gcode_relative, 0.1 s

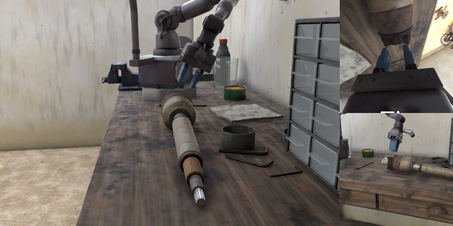R 233 -350 1009, -41 -15 -90, -76 -49 43, 32. Camera 626 -1290 1169, -42 87 -25, 90 43 -2

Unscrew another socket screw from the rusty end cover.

G91 G1 X-1.7 Y-1.1 Z-4.5 A0.0 B0.0 C0.0 S18.1
